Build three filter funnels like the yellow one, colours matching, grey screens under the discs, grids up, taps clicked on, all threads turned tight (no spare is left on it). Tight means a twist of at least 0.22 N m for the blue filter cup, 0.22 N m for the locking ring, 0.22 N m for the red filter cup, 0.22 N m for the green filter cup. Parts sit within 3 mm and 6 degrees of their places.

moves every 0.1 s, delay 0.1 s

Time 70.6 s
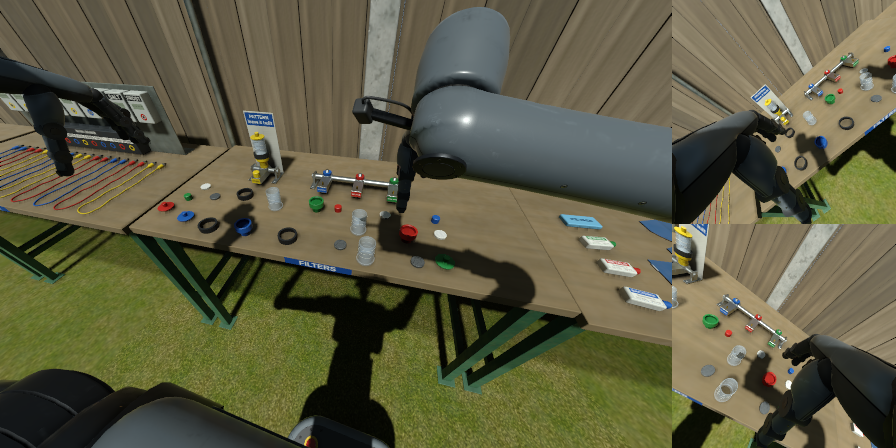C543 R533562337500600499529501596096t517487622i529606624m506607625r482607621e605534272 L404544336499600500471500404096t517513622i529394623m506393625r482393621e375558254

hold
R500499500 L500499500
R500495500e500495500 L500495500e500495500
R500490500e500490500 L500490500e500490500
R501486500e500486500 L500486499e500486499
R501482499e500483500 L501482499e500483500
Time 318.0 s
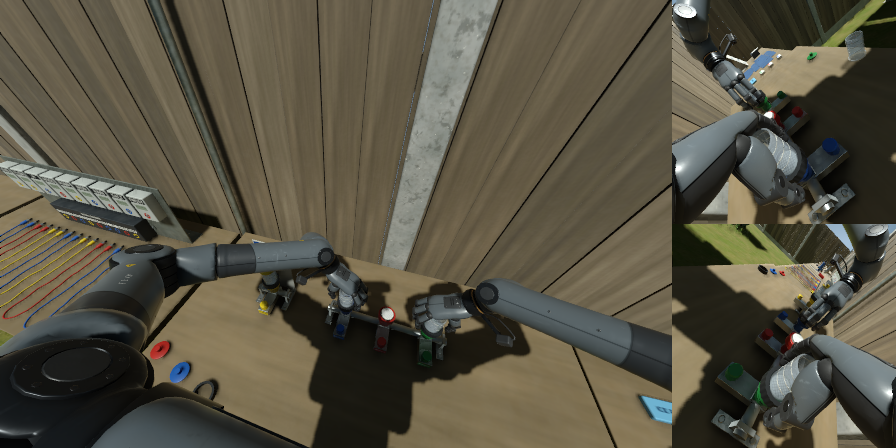C543 R571669316501600501402501519066t517505624i527588625m506588625r484588621e622572246 L508668337500600501406499534066t517495624i527412625m506412624r484412621e414588307

R499500501499453499500 L500500498500455499500
R500499501500452499500 L501499498500462500500
R501500501500449498500 L501499499500479500500
R502501501500447498500e473501535
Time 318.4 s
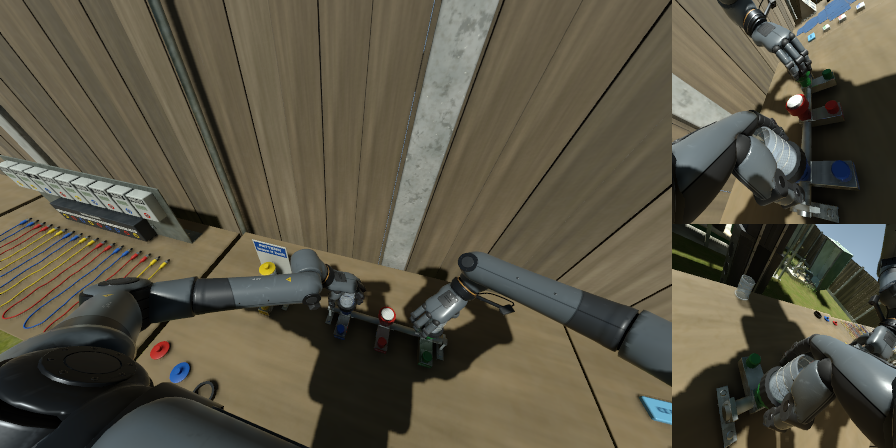C543 R572668316499600501412500452066t517505624i527588625m506588625r484588621e614577259 L509668336501600499404501472067t517495624i527412625m506412624r484412621e406597293

R501501502500447498500
R501500503500447498500e476496527
R500500501500446497500e479492524
R501499501500446497500
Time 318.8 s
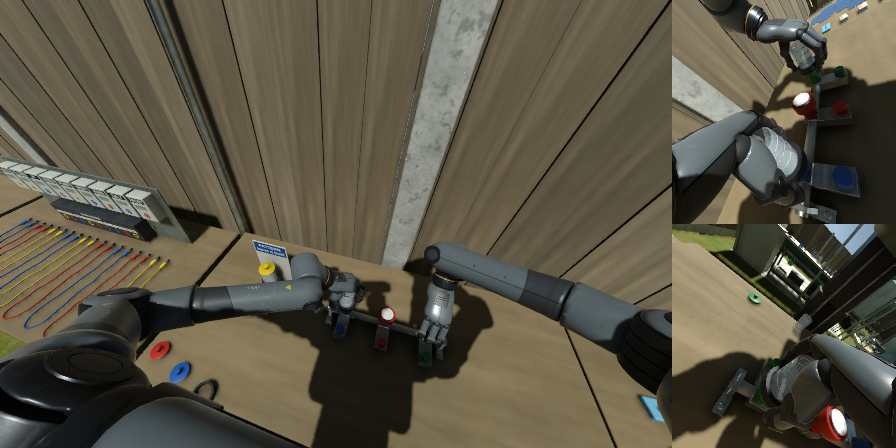C543 R571669317499600501471500404066t517505624i527588625m506588625r484588621e603578271 L509668336501600500406500467067t517495624i527412625m506412624r484412621e406599291

R501499501500446498500 L500500499
R500500501500454499500
R500501501501475499500
R500500501501492499500
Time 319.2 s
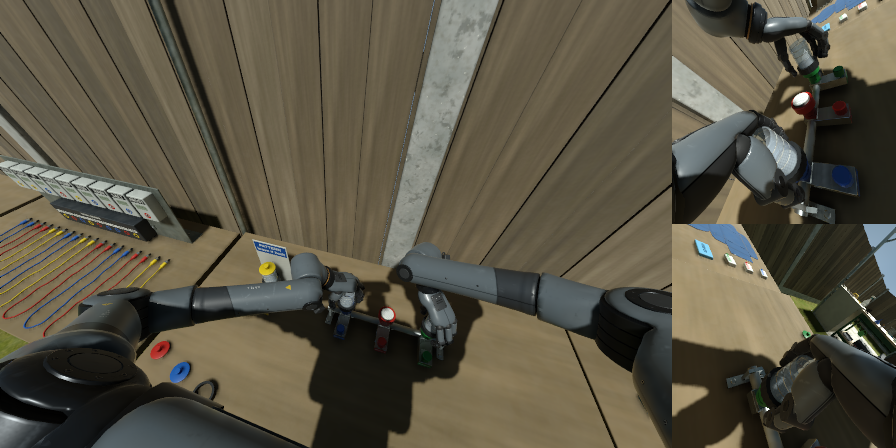C543 R572669317500600500544500410066t517505624i527588625m506588625r484588621e599575277 L509668336501600500406501467067t517495624i527412625m506412624r484412621e406599292

hold
hold
R500500500500502500500t500505500i500496500m500496500r500496500 L500500500500501500500t500496500i500505500m500504500r500504500
R500500500500503500500t500510500i499491500m500490500r501490500 L500500499500502500500t500490500i499510500m500510500r501509500
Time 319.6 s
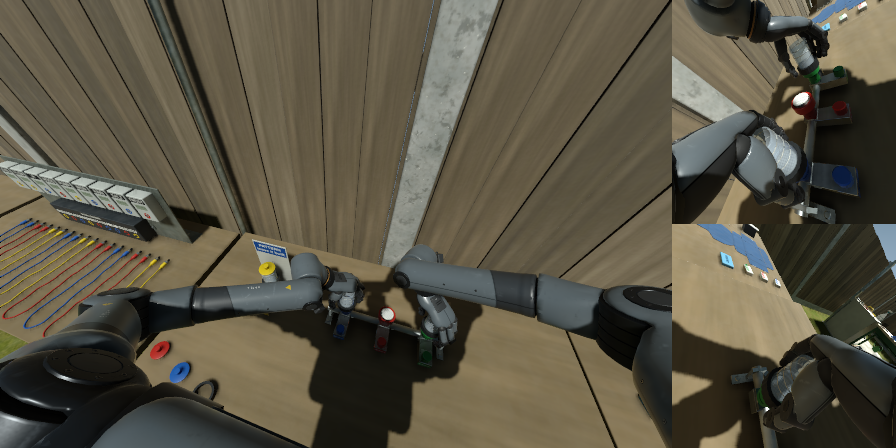C543 R572669317500600500551500414066t517505624i527588625m506588625r484588621e598574277 L509668336501600500406500467067t517495624i527412625m506412624r484412621e406599292

R500500500500503500500t500503500i500499500m500499499r500495500 L500500500501503500500t500497500i500502500m500501500r501506500
R500500500500503500500t501509500i500497500m500498499r500497500e499497502 L499500500500503500500t500493500i500504500m500501500
Rt501516499i500493500m500496499 L498500499500503500500t501486499i500507500m500503499
R499500500500506500500t502522497i499489499m500493499 L499500500500505500500t501480497i499511499m500505499
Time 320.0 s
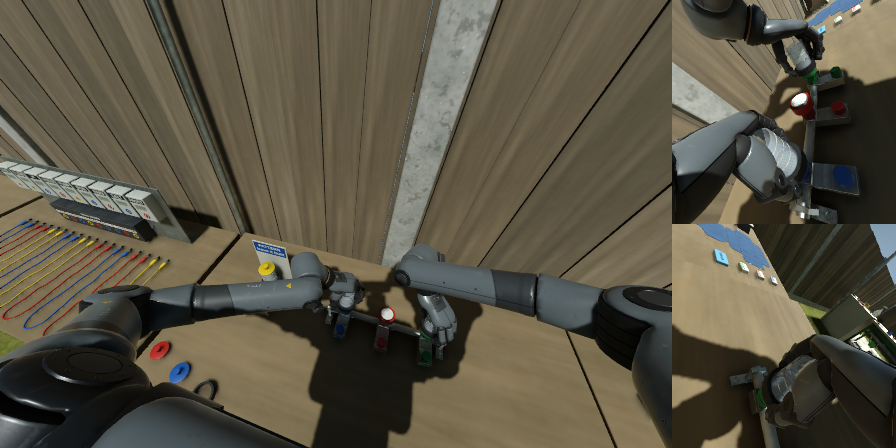C543 R571669317500600500547500412056t517511624i527584625m506585624r484581621e598574277 L508668336501600500405501470057t517489624i527416625m506415625r484419621e406598293

R500500499500523500500 L499500500500515500500i499512499m500506499
R500500498501542501500t501522496i499486498m500488499r500495500 L500500500500527500500t501479496i499517498m500511499r500504499
R500500498501551501500 L499500501501533500500r500505499
R499500498500552501500e514503486 L499499501501534500500t502479496e516486522
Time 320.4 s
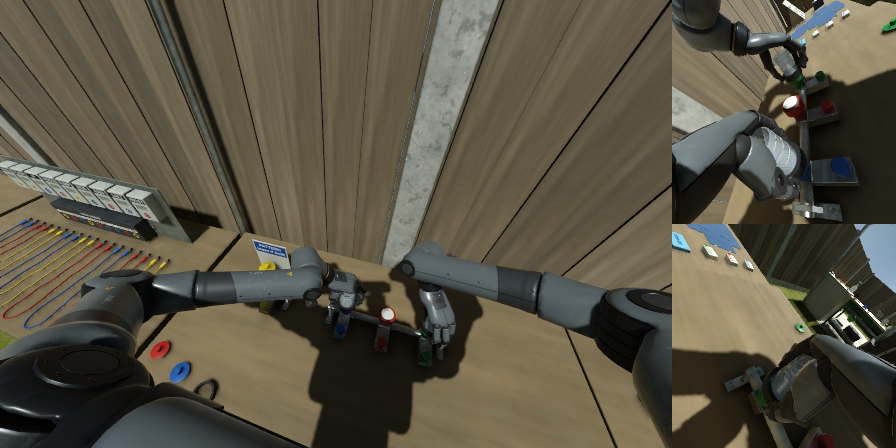C543 R572669317501600501516501401052t517515624i527582625m506585625r484580621e600576275 L509668336500600500400500492053t516485623i527416625m506415624r484420621e407592299

R499500499500552501500m500489498 L499499500500530500500r500502500
R498500500500552501500 L499499500500524500500
R498500500501552501500e525498473 L499499500500521500500
R498500500501552501500 L500499500500521500500
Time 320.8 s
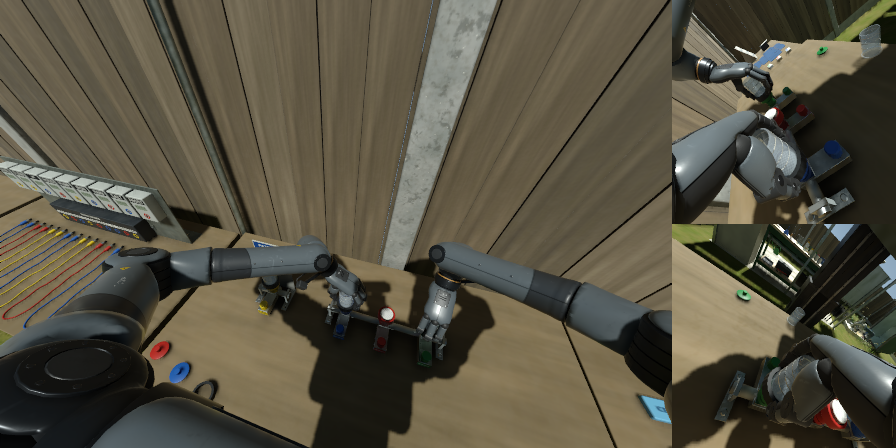C543 R572669317501600500442501418052t517514624i527581625m506584625r485576621e607577268 L508668336501600501406500535053t516485623i527417625m506416625r485424621e413589306

R498500501501552501500 L499499500500521500500
R498500502501552501500e523492466 L499500500500521500500t504478496
R498500502502552501500 L499500500500520500500
R499500503502550501500e518484469 L499500500500520500500
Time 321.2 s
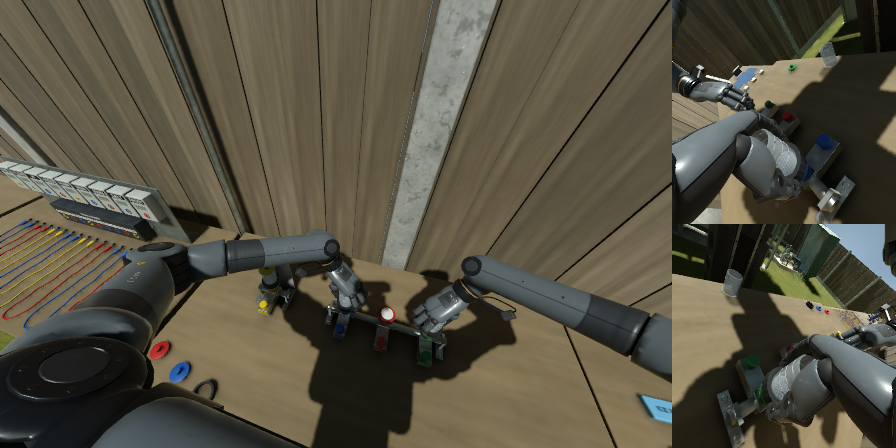C543 R571669316501600499402501482052t518514624i527581625m506584625r485576621e617574254 L508668337501600501422500562053t515486623i527418625m506416625r485424621e420589310

R500500503502541501500 L499500500500517500500
R500500503502531500500 L499500500499512500500
R501500504501526500500 L499500500499510501500
R501500504501525500500t499523495 L499500500500510501500
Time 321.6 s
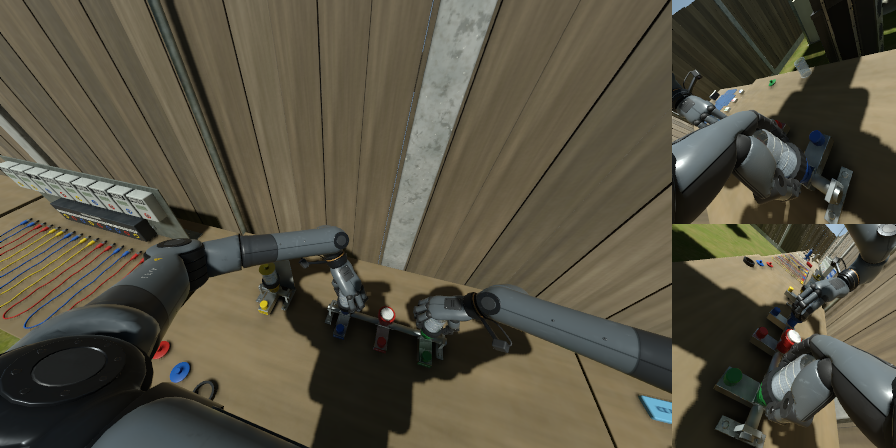C543 R571669316501600499410501543052t518514624i527581625m506584625r485576621e623568244 L508668337501600500439501579053t516486623i527418625m506417625r485424621e426590313

R500500503502523500500 L499500500500514500500
R500500503502521500500 L499500499500518500500
R500500503502520500500 L499500499500520501500t505477496e517496507
R501500503502520500500 L499500499500521501500
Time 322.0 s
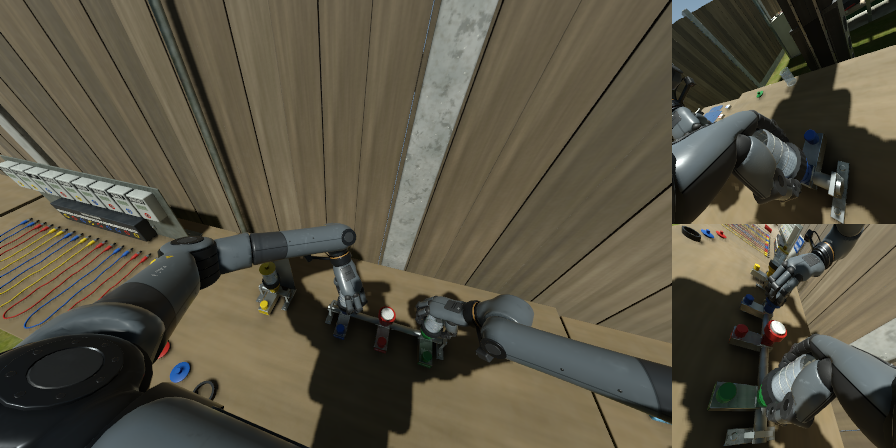C543 R571669316500600499430501571052t517513623i527581625m506583625r485576621e625570237 L508668337501600500457501590053t516487623i527418625m506417625r485424621e432590314

R501500503502520500500 L499500499500521500500
R501500503502520499500 L498501499500520500500
R502500503502516499500 L498501499500516501500t500475496i499513499
R500500500500497500500 L500500500500497500500
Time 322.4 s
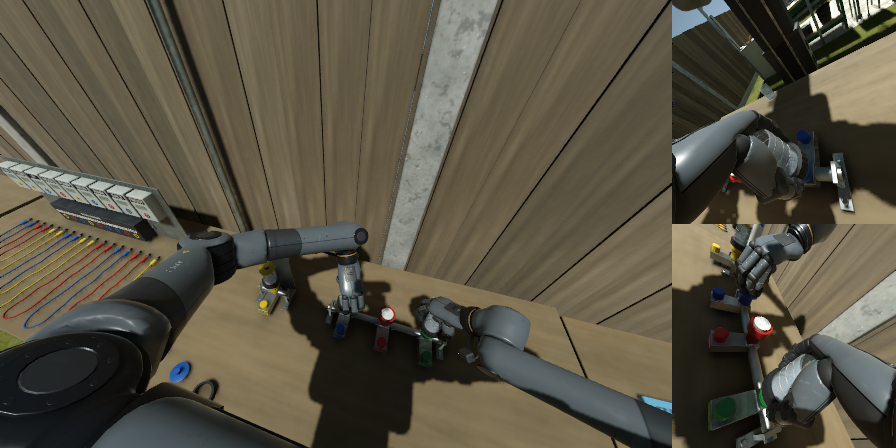C543 R570669316500600499454500589052t516513623i527580625m506583625r485576621e623582227 L509668337502600500485500599052t520487624i527419625m506418625r485424621e439588317

hold
hold
hold
hold
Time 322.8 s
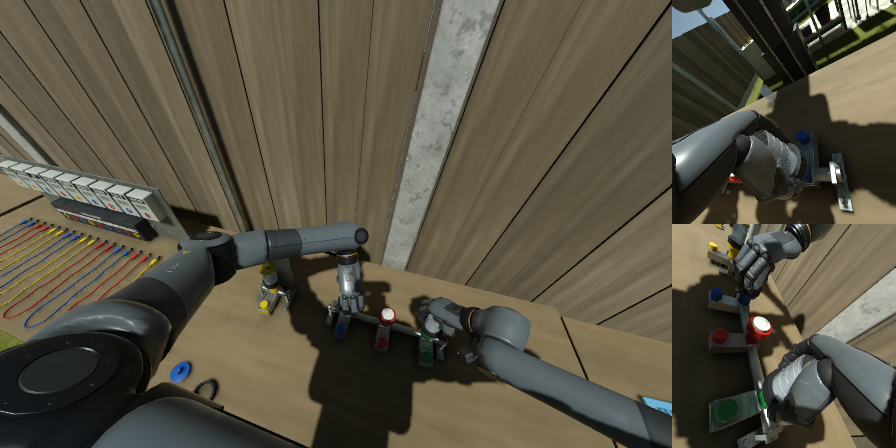C543 R570669316499600498453501588052t515513623i527580625m506583625r485576621e624581227 L509668337502600500483501598052t518487624i527419625m506417625r485424621e439589316

R500500501501507500500 L501500500500504500500
R500500501500515500500t502525496i499489499 L501500500500508500500
R500500501500519499500 L501500500501510500500t499475495i499513498
R501500501501519499500 L501500500501510500500
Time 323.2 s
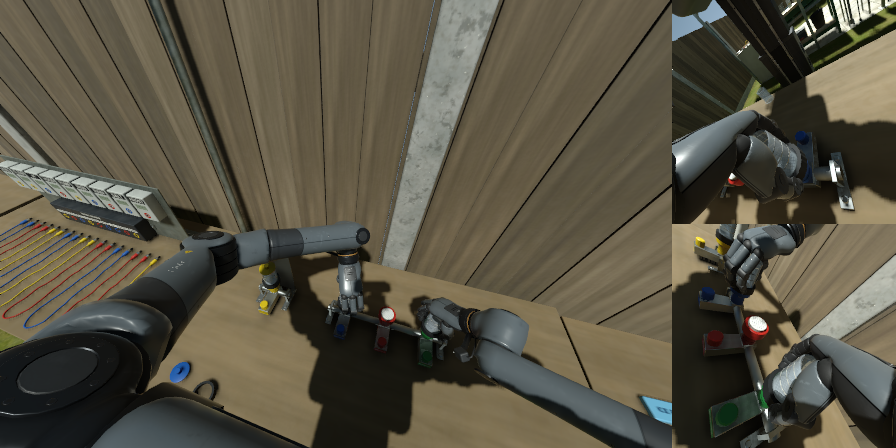C543 R570669316499600499462501593052t514513623i527580625m506583625r485576621e623584225 L509668337502600499488501599052t519487624i527419625m506417625r485424621e440589316

R500500500500500500500t504524496 L500500500500500500500
hold
Lt496474495i499514498
hold
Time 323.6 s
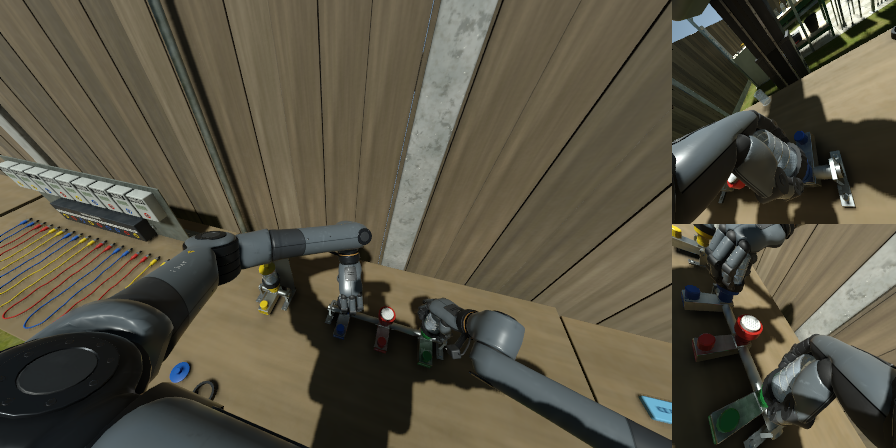C543 R570669316499600498469501595052t516513623i527580625m506583625r485576621e622587223 L509668337502600499490501600052t519487624i527418625m506417625r485424621e441589317

hold
R500500500500501500500
R500500500500508500500 L501500500500502500500t498476495
R500500500500515500500 L501500500500504500500
R500500500500519500500t504523496 L501500499500505500500
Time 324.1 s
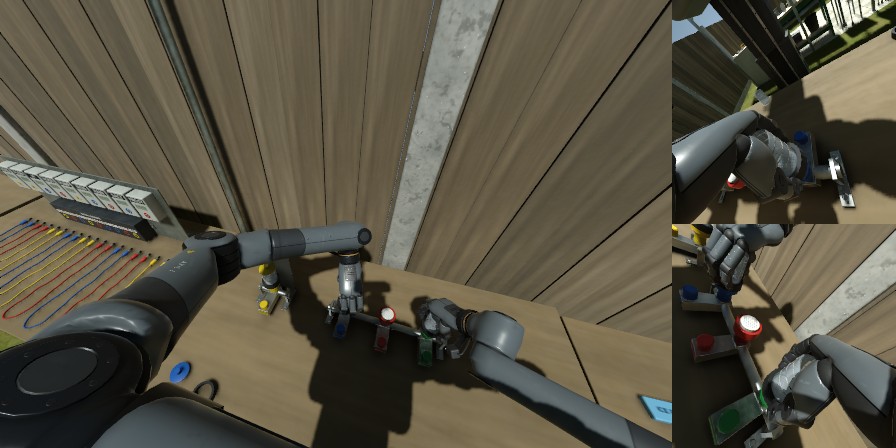C543 R570669316499600498474501596052t515513623i527580625m506583625r485576621e621589222 L509668337502600499491501600052t518486624i527418625m506417625r485424621e441589317

R501500500500519500500 L501500500500504500500
R501500500500514499500t508523497 L500500500500503500500
R500500500500496500500 L500500500500500500500
hold
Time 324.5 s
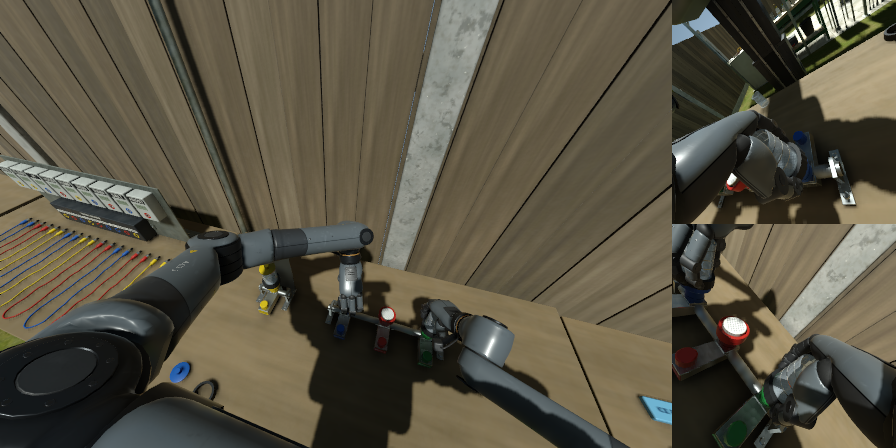C543 R570669316499600499497501600052t512514623i527580625m506584625r485576621e617596219 L509668337502600499495501600052t519486624i527418625m506417625r485424621e442589317

Lt496476495i499514498
hold
hold
R500500500500503500500
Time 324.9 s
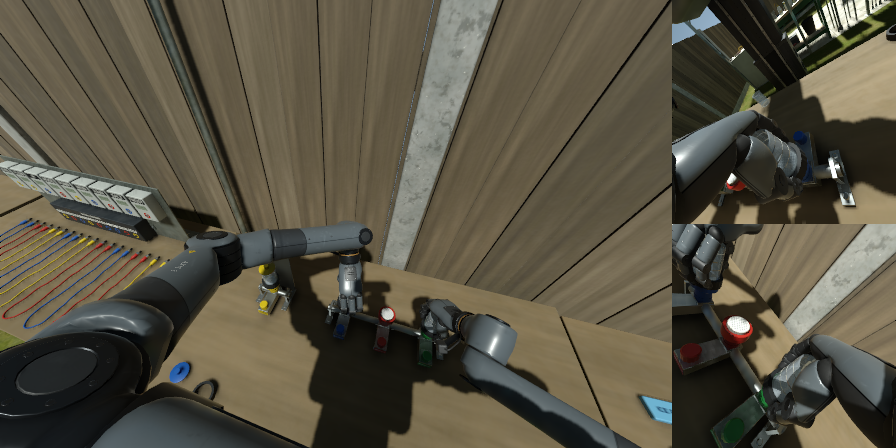C543 R570669316499600499489501599052t515514623i527580625m506584625r485576621e618594220 L509668337502600499493501600052t518486624i527418624m506417625r485424621e442589317

R500500500500504500500
R500500499500504500500
R500500500500504500500t508524496 Lt496477496i500514499
hold
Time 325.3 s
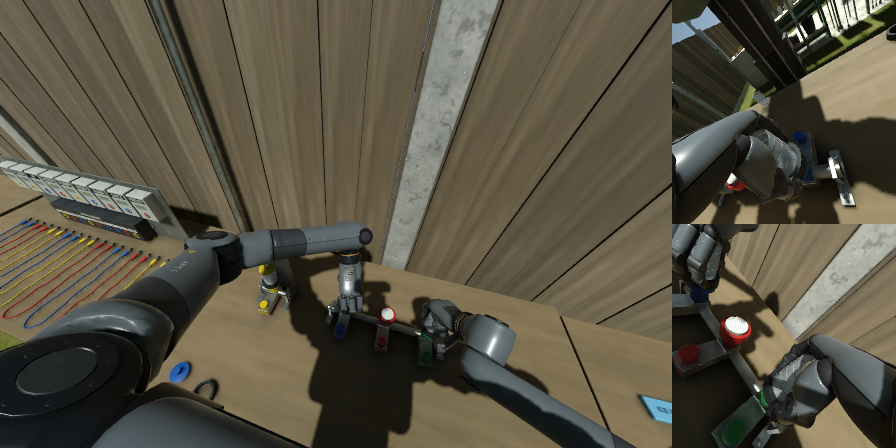C543 R570669316499600499492501600052t514514623i527580625m506584625r485576621e618594219 L509668337502600499493501600052t518486624i527418624m506417625r485424621e442589317

hold
hold
R500501500 L501501500t496476495i500514498
Re497497500 Le505496499
Re495494500 Le507492498
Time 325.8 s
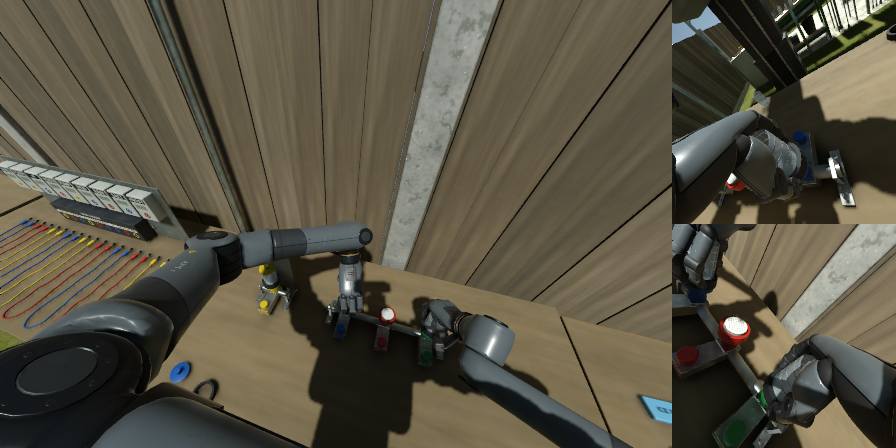C543 R570669316499600499494501600052t516514624i527580625m506584625r485576621e618595219 L509668337502600499493501600052t518486624i527418625m506417625r485424621e442589317

Re493493500 Lt496475495i500515498m500509498e508490497
Re494494499 Le508490497
Re494495499 L500500499e507491498
R501500500 Le505494498
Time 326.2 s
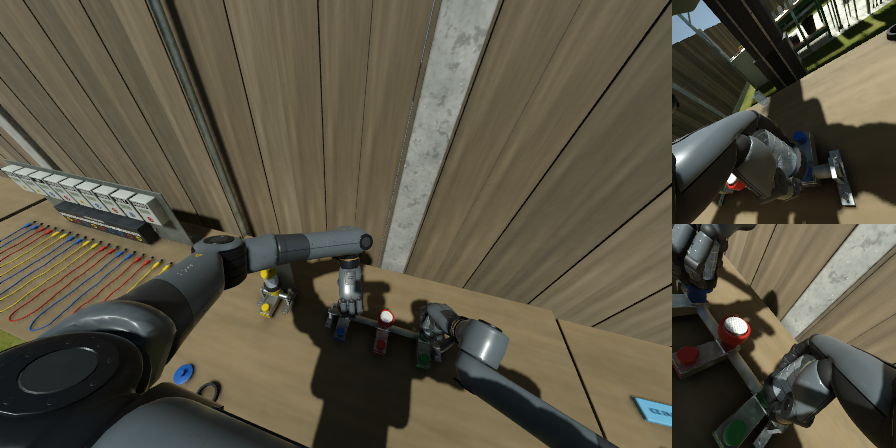C543 R570675316499600499494501600051t516514624i527580625m506584625r485576621e616598220 L509674338502600499493501600052t517486624i527418625m506417625r485424621e445591316

hold
hold
hold
hold
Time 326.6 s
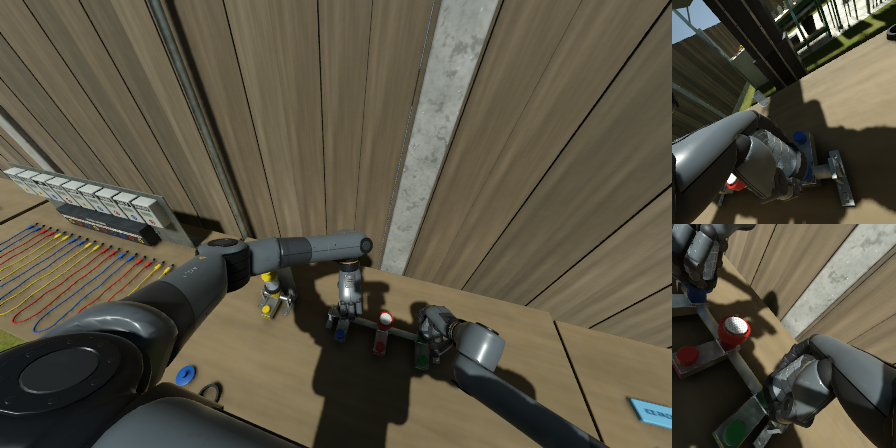C543 R570678316498600499494501600051t516514624i527580625m506584625r485576621e615599219 L509677337502600499493501600052t517486624i527418624m506417625r485424621e446592315

R500500500500503500500t505517498i499492499m499492499 L501500499500503500500t496481497i500511499m500507499
R500500500500504500500t502506500i500497500m500497500 Lt499494500i500504500m500502500
R501500500500504500500t500499500i500501500m500501500r500501500 L501500500500504500500t500501500i500499500m500499500r500499500
R501498500500504500500t500499500i500502500m500501500r500502500 L501498500500505500500i500499500r500498500
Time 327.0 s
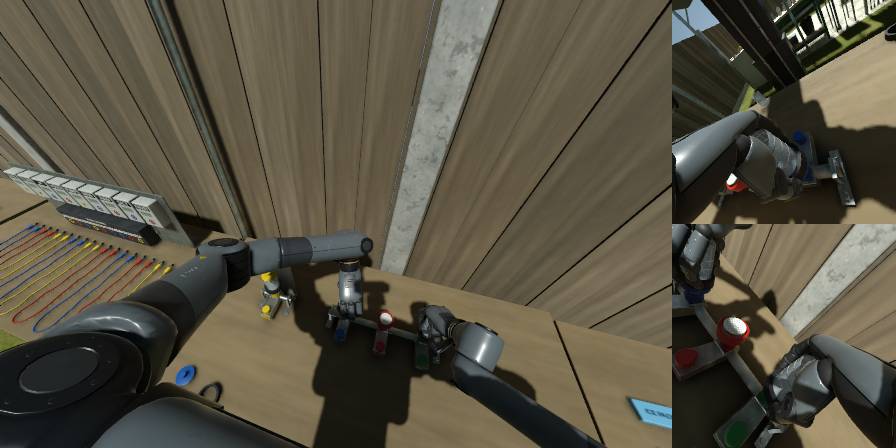C543 R569678316498600498496501600053t516513624i527580625m506585625r485576621e614600219 L509677337502600499494501600054t518488624i527418625m506417625r485424621e446592315

R501487500t500498500i500502500m500502500r500503500 L500488500t499501500i500498500m500498500r500497500
R501473500t500498500i500502500m500502500r500503500 L499475499t499502500i500498500m500497500r500497500
R500458499500499500500t500493500i500505500m500505500r499507500 L497462498500500500500t499506500i501495500m500494500r499493500
R498450497500497500500r499509500 L491459495500498500500t500508500i501494500m500494500r499489500
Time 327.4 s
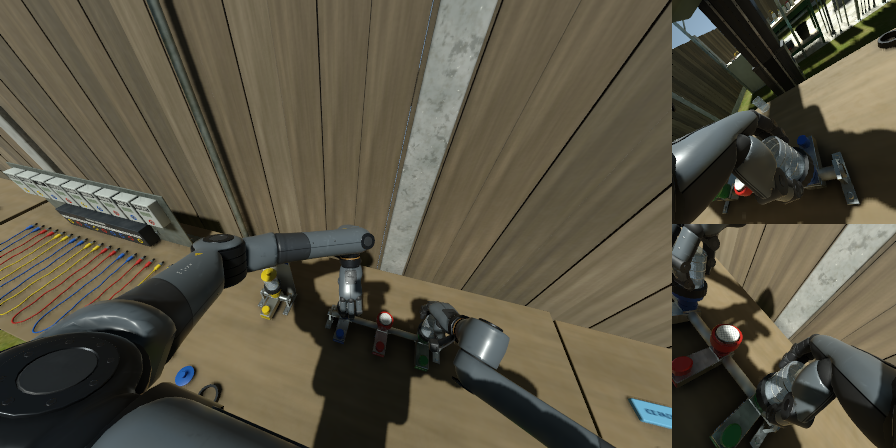C543 R569670316498600498499502600058t516511624i527583625m506587625r485579621e615598218 L508670337502600499498501600059t517490624i527415625m506414625r484421621e444590316

R493448491500491499500t501495500m500501500e519465499 L476473487500494500500t500506500i500496500m500497500
R487454483500486499500m500498500e518461496 L461492479500489500500e447491490
R479476471500484500500t501500500 L454505475499487501500
R473499460500483500500 L453511474499487501500
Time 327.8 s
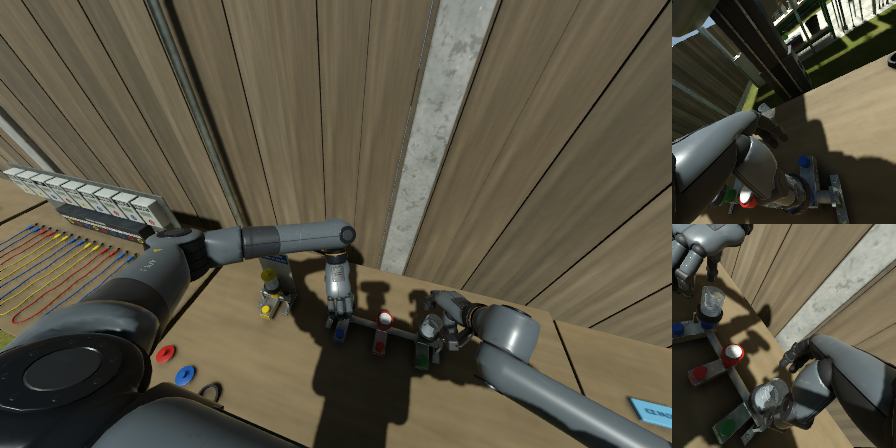C543 R566650311499600499484501599067t517505624i527587625m506589625r484588621e622584217 L497661331502600501487500599070t517497624i527410625m506410625r484410621e427585315

R473515454500483500500 L455514474500487500500
R475520454500484500500 L457515474500486500500
R476522454500484500500 L456516475499486501500
R476522454500483500500 L456516476499487501500
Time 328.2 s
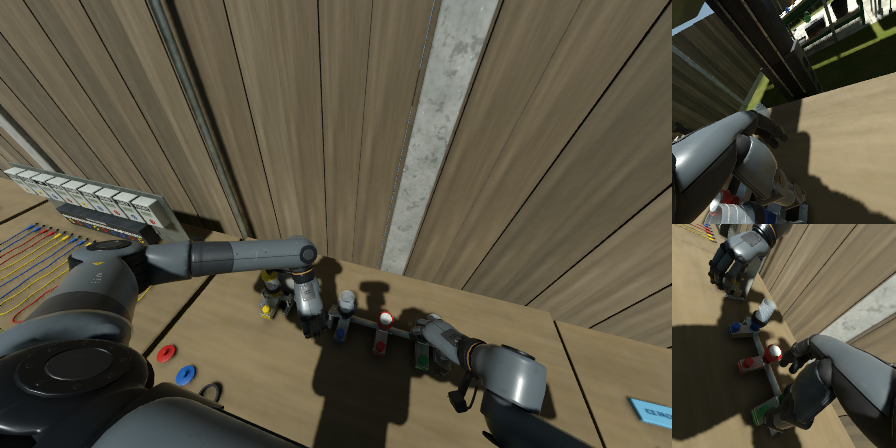C543 R555656292500600499461501592066t517505624i527587625m506588625r484588621e623581209 L478667320501600500467500594070t517497624i527410625m506410625r484410621e406582304

R476522454500483500500 L455515476500487500500
R477521453500484500500 L455515475500487500500e471478474
R478521452500484500500 L455515475500487500500
R479521452500483500500 L456515475500487501500
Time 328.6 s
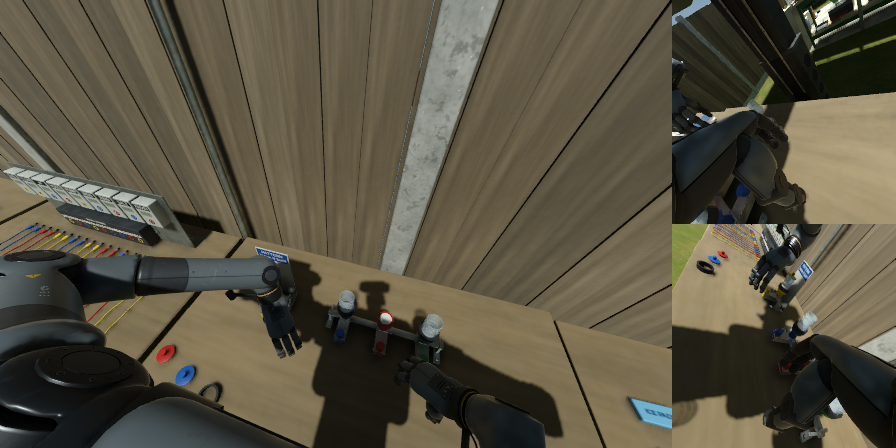C543 R545665272500600500439500580066t517505624i527587625m506588625r484588621e622582200 L459673309501600500449500586070t517497624i527410625m506410625r484410621e392574292

R479521452500483500500 L456515476500487501500
R479521453499484500500e496503491 L456515476500487500500
R479521454499484500500e495505493 L455515476500487500500
R481521458500485500500e495507494 L455515476500487501500
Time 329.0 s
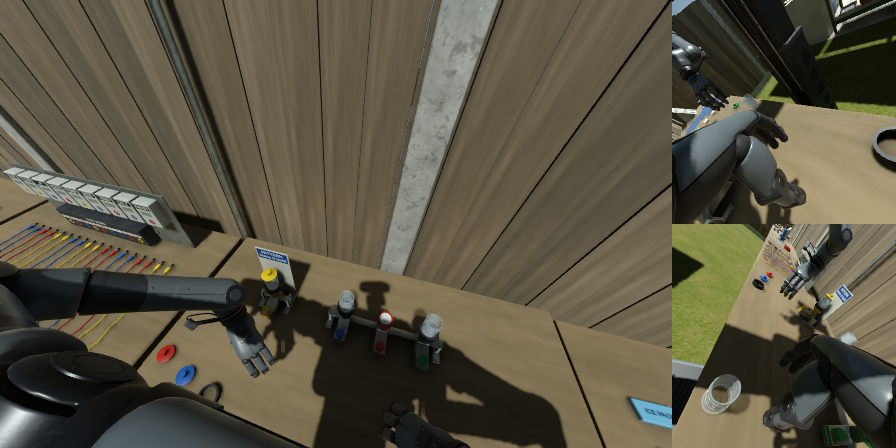C543 R536674252501600500422501562066t517505624i527587625m506588625r484588621e619583194 L440680299501600500433500574070t517497624i527410625m506410625r484410621e384565282

R485521467500488500500 L455516476500487501500
R490518478500492501500 L456516475500487501500
R496511490500496501500 L457515476500487501500
R499504497 L460515479500488500500
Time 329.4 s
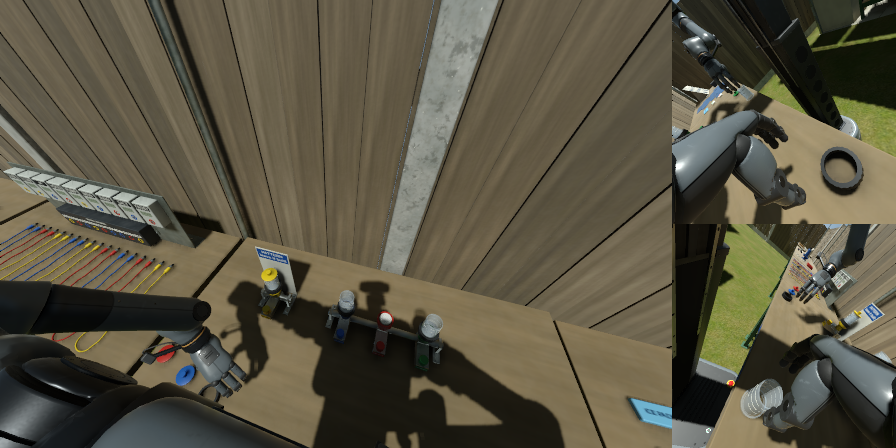C543 R530682239500600501413500549066t517505624i527587625m506588625r484588621e617587192 L421687288500600500420500560070t517497624i527410625m506410625r484410621e381559276

R500500500 L469516484500491500500
R500500500499500500500 L480516489500494500500
L491510494500497500500
R501500501
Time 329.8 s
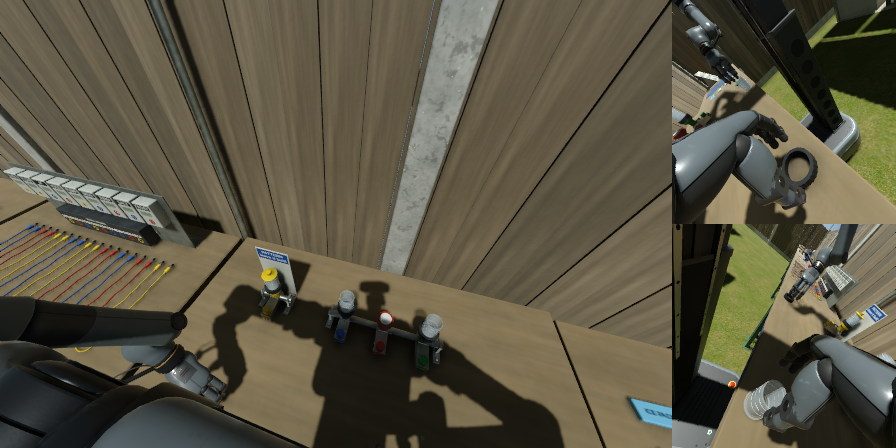C543 R530682239500600500413500549066t517505624i527587625m506588625r484588621e617587192 L409694281500600500413500549070t517497624i527410625m506410625r484410621e380561272

hold
hold
R503508500t500502500i500498500m500497500r500497500 L500500500
R504516499500499499500i500499500m500499500r500496500
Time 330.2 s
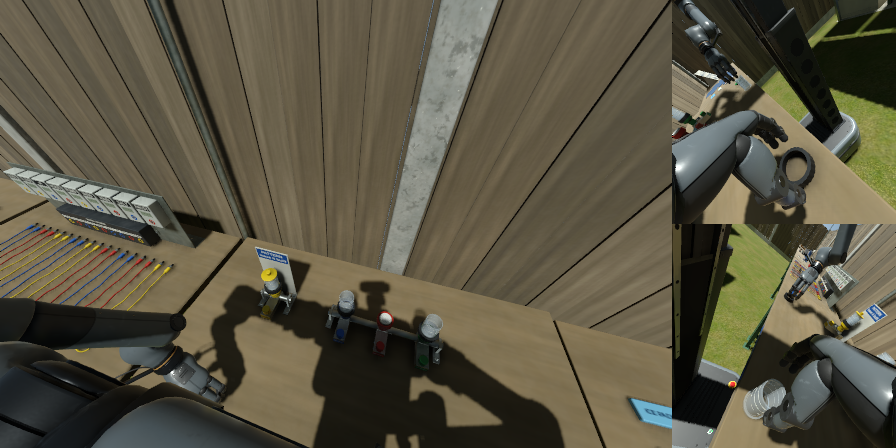C543 R530682239500600500413500549066t517505624i527587625m506588625r484588621e617587192 L409694281500600500413500549070t517497624i527410625m506410625r484410621e379562272

R503519499t500511500i500495500m500497499
R501516500500499500500t500503500i500497500m500497500
R500510500t500509500i500495500m500496500
Rt500498500i500499500m500498500
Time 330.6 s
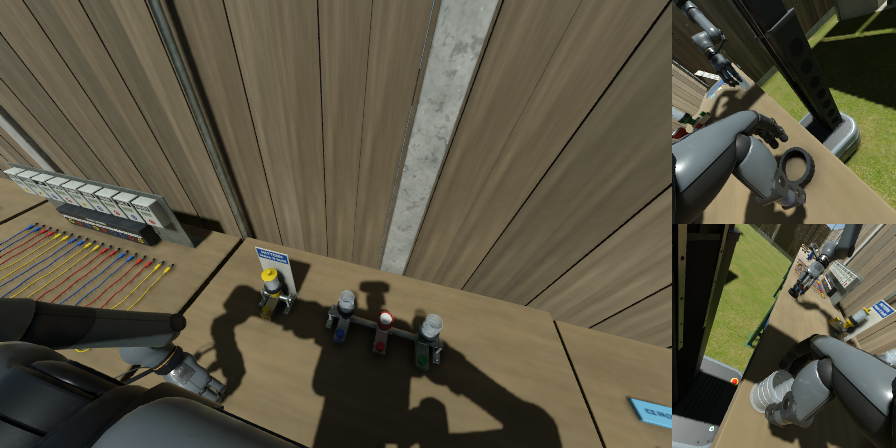C543 R531690238500600500412500548055t517512624i527583625m506585625r484584621e615590193 L409694281500600500413500549070t517497624i527410625m506410625r484410621e379562272

R500500500i500501500
hold
Rt500502500i500497500m500497500r500497500
Rt500509500i499491500m500492500r501492500
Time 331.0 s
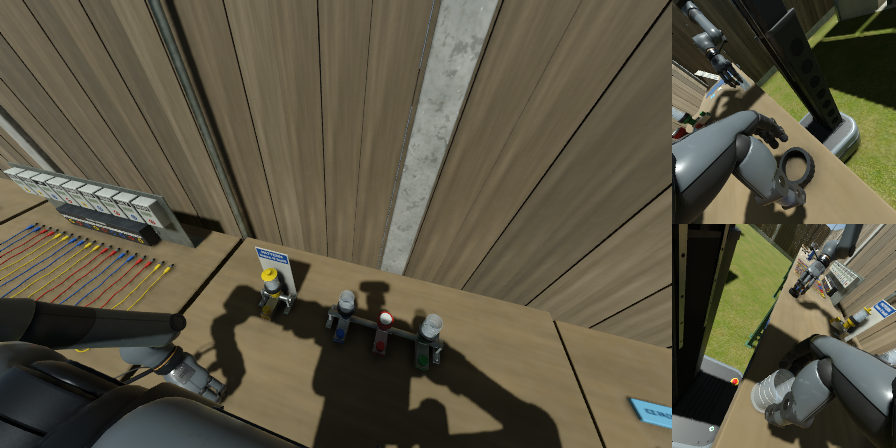C543 R531690238500600500412500548056t517511624i527583625m506583624r484584621e615591193 L409694281500600500413500549070t517497624i527410625m506410625r484410621e379562272

R500501500t500511500i499489500m500488500r501488500
Rt500501500i500499500m500499500r501493500
Rt500504499i500498499m500500499r500495500
Rt501509498i500497499m500500499
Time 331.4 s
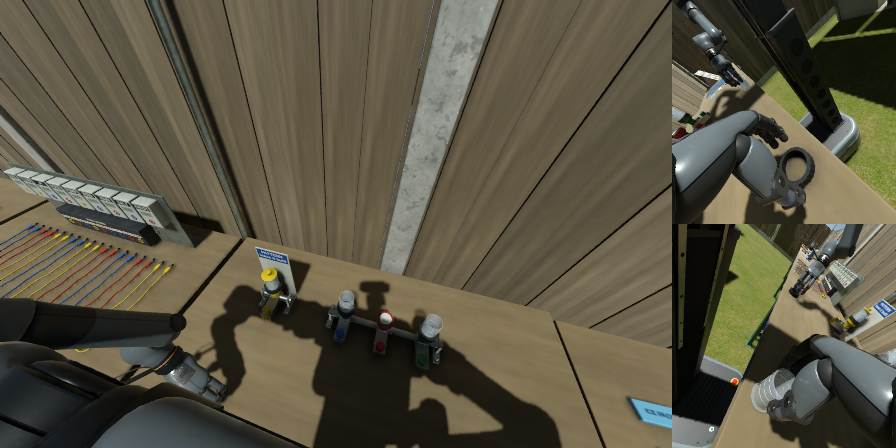C543 R531690239500600500412500548043t517517624i526576625m506576625r485573621e615591193 L409694281500600500413500549070t517497624i527410625m506410625r484410621e379562272

Rt501510498i500495499m500497499
Rt500509499i499493499m500496500r500499500
Rr500498500
hold
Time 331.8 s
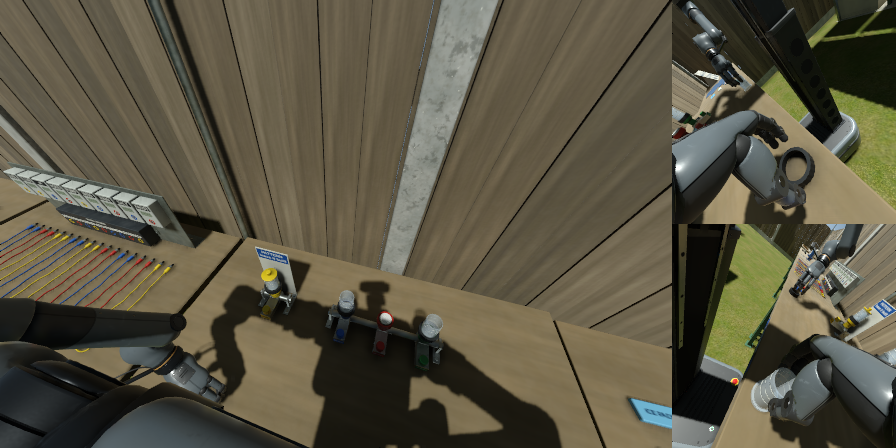C543 R531690238500600500412500548040t517519623i526576624m506576624r485571621e615591193 L409694281500600500413500549070t517497624i527410625m506410625r484410621e379562272

R500499500
R500491502
R501483506
R502480519500499500500t502510498
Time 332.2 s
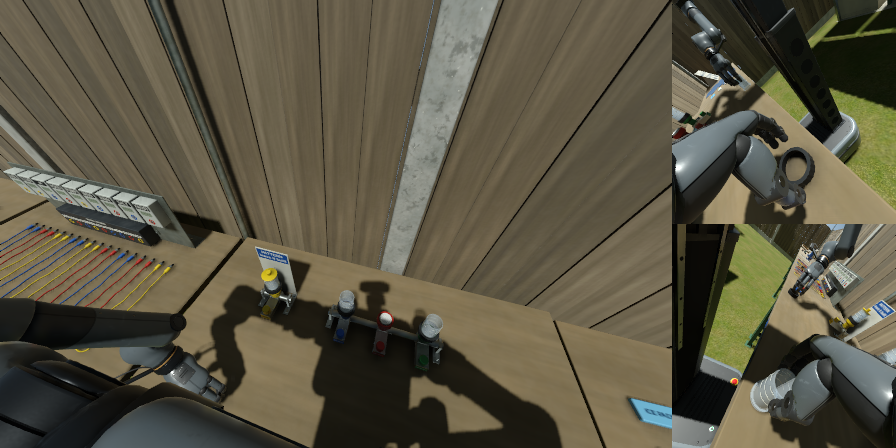C543 R531688239500600500412500548040t516519623i526575624m506575625r485570621e615590193 L409694281500600500413500549070t517497624i527410625m506410625r484410621e379562272

R504481533500497500500
R504481544500497500500
R505481549500497500500
R505481550500497500500
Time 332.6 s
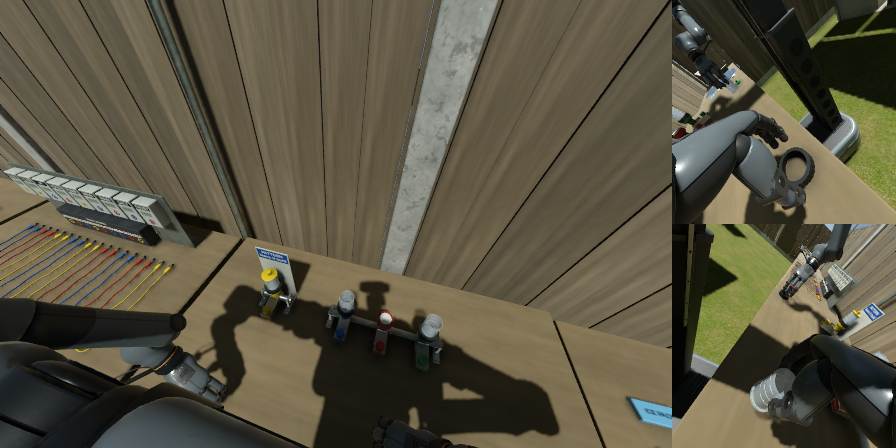C543 R533680254500600500411500545039t517519623i526575624m506575625r485570621e620587205 L409694281500600500413500549070t517497624i527410625m506410625r484410621e379562272

R505481550500496500500
R505481549500496500500
R505481550500497500500
R505481550500497500500
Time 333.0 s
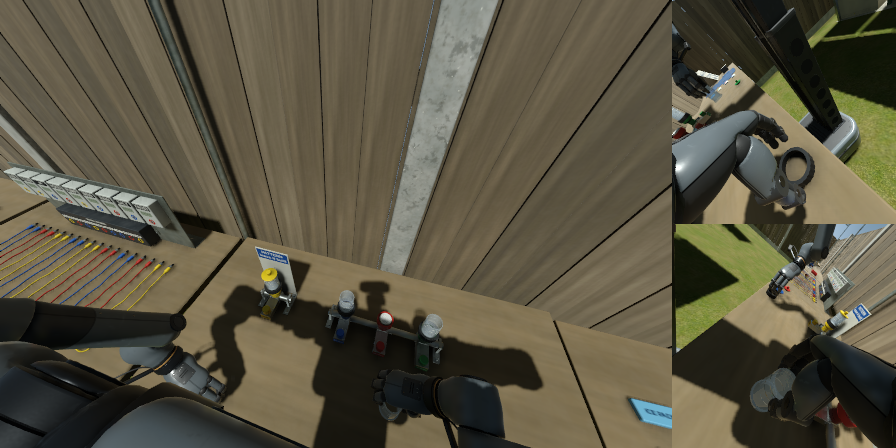C543 R535672275500600500408500540039t517519623i526575624m506575625r485570621e624582225 L409694281500600500413500549070t517497624i527410625m506410625r484410621e379562272

R505481551500497500500
R506482551500497500500
R505482550500497500500
R505481550500497500500
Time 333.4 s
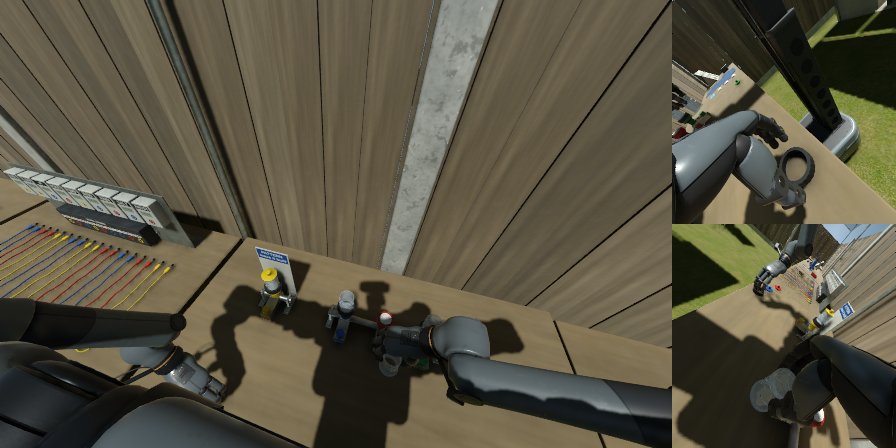C543 R537665297500600500406500535039t517519623i526575624m506575625r485570621e623572244 L409694281500600500413500549070t517497624i527410625m506410625r484410621e379562272

R505482550500497500500
R505485549500497500500
R504490546500497500500
R503500533e487500519
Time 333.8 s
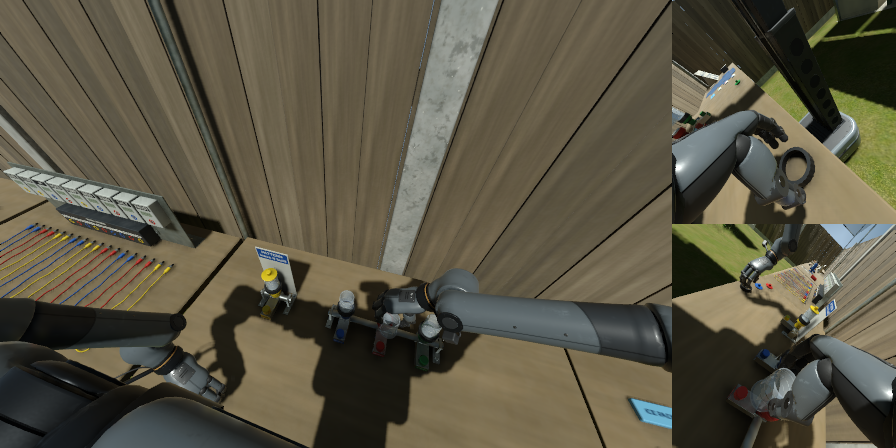C543 R540658318500600501405500531039t517519623i526575624m506575625r485570621e617561260 L409694281500600500413500549070t517497624i527410625m506410625r484410621e379562272

R502510519500499500500e489507514
R502509508e494506507
R501503502500500500500
R500500499
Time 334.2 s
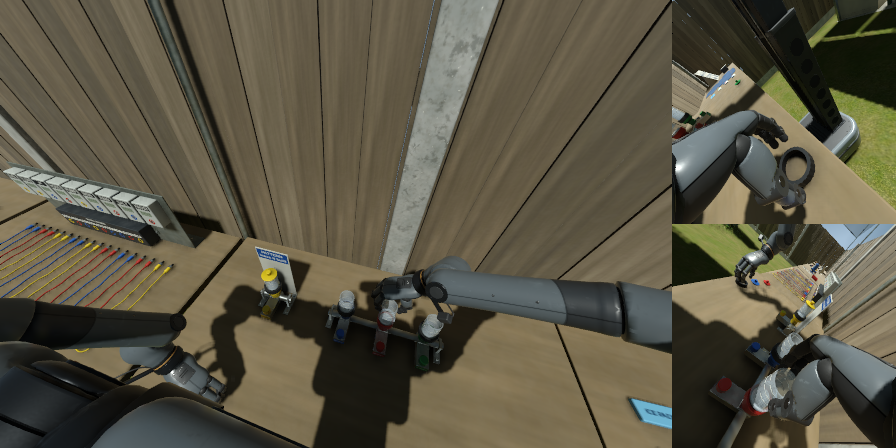C543 R540660326500600500404500529039t517519623i526575624m506575625r485570621e612562266 L409694281500600500413500549070t517497624i527410625m506410625r484410621e379562271

hold
hold
R500502501
R500504501
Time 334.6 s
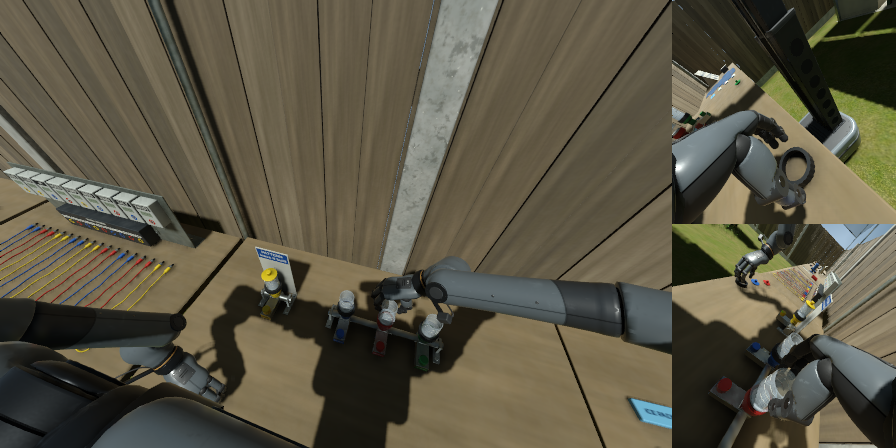C543 R540661326500600500404500529039t517519623i526575624m506575625r485570621e612562266 L409694281500600500413500549070t517497624i527410625m506410625r484410621e379562272

R500506501
R500506500
R500505500t501509499m500496498
R501505500
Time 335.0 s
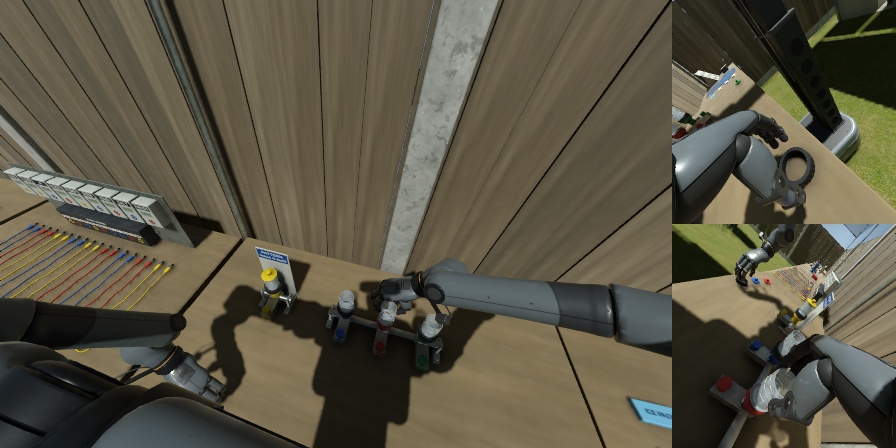C543 R540663326500600500404500529039t517519623i526575624m506575625r485570621e612564267 L409694281500600500413500549070t517497624i527410625m506410625r484410621e379562272

R501505500
R500505500
R500504500
R500504500
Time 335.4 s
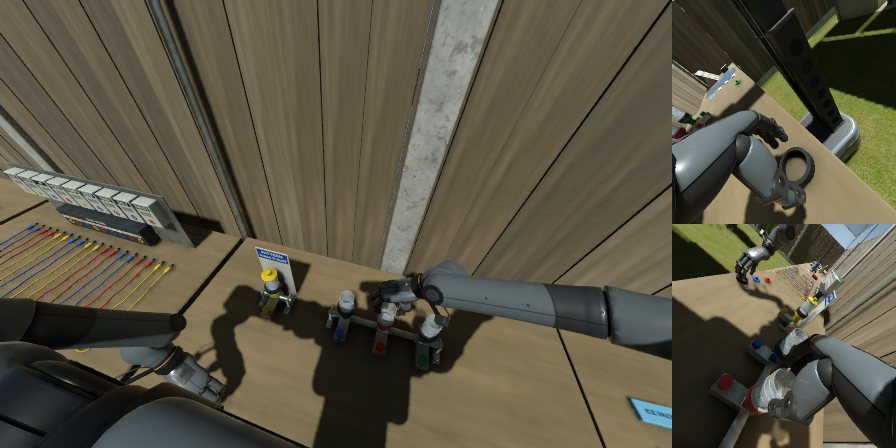C543 R540665326500600500404500529040t517519623i526575624m506575624r485570621e611565267 L409694281500600500413500549070t517497624i527410625m506410625r484410621e379562272

R500503500
R500500500
hold
R501500500
